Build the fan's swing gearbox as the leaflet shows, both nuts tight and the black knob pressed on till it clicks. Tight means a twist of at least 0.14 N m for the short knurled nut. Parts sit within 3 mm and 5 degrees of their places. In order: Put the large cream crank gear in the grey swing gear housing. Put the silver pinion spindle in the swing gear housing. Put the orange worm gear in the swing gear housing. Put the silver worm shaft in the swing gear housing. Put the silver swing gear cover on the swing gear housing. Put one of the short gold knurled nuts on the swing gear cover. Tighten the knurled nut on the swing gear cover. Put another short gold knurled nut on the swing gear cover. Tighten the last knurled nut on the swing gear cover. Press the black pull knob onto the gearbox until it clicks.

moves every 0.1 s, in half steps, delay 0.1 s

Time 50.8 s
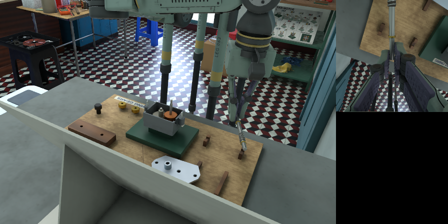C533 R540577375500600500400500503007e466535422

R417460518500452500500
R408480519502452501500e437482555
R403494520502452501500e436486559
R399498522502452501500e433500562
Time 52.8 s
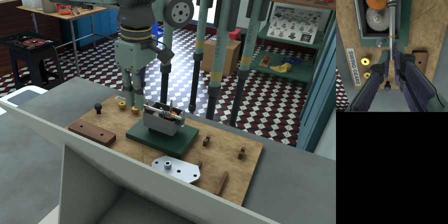C533 R485583387500600500453500412007e430536457

R500510500
R501510498
R500508500
R500508500
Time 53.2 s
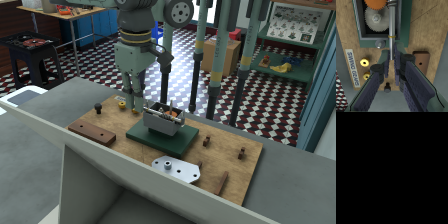C533 R485585387500600500453500412007e430537457

R500508500
R500510500
R500508500
R500508500
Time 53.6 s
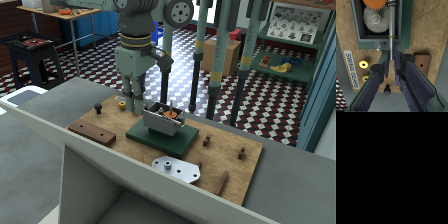C533 R485586387500600500453500412007e430538457

hold
hold
hold
R500500500500500500510
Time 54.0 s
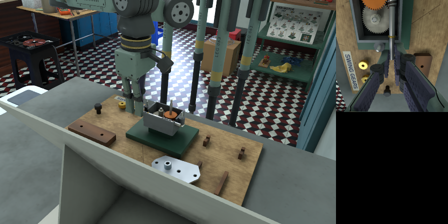C533 R485587387500600500453500412007e430538457

R500500500500500500505
hold
hold
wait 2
R500494500
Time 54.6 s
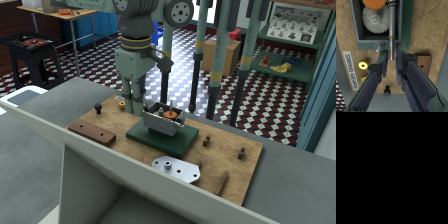C533 R485587387500600500453500412012e430538457

R500488500
R500478500
R500472500500502500516
R501472498500508500500
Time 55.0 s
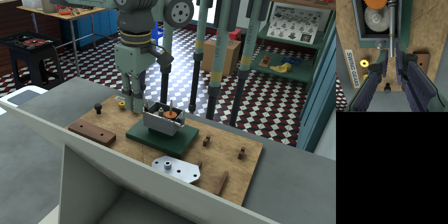C533 R485585387500600500453500412012e430537457

R505478494501518498500
R513480477502536497500
R523480462502552497500
R532486444504564495500
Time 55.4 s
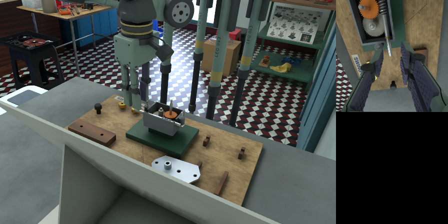C533 R487579384501600501436502423028e432533456

R539492431502570494500
R544502425501574493500
R543514427499574494500
R539530431499574494500
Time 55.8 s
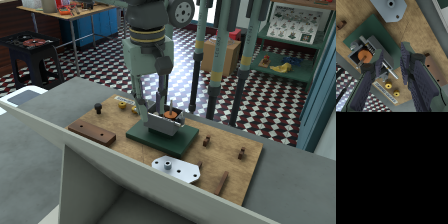C533 R496578370506600501407506464028e441530445

R535544436498574496500
R527554450497564495500
R521556460495552496500
R515548474497536498500
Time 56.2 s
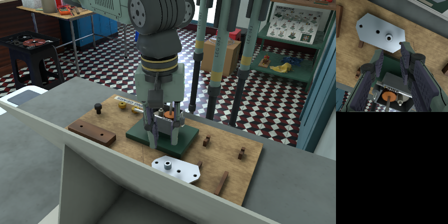C533 R502588358509600497401510514028e448532436

R510534485497522498500
hold
R500504500
hold
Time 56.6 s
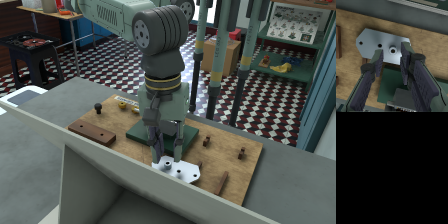C533 R504593355510599494404511527028e449535434

hold
R500512500
R500522500502500501500
R500524500
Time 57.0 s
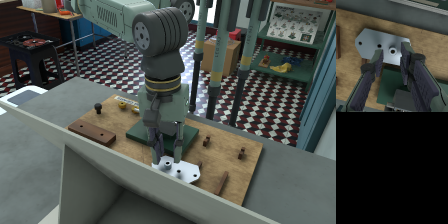C533 R504595355510599494404511527028e449535434

R501520498
R503516500
R503512500
hold
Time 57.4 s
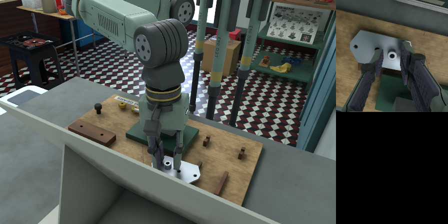C533 R504599355509599495404511527028e449537433

R500502500
R500500500500500500472
hold
hold
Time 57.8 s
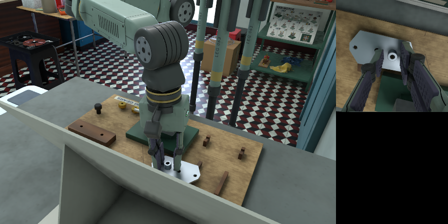C533 R505599355509599495404510527025e449537433

hold
hold
hold
hold
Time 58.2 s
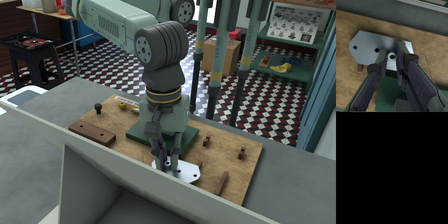C533 R505599355509599495404510527014e449537433

hold
R500494500
R500490500500498500500
R499488502500490500500
R500486503500480500500
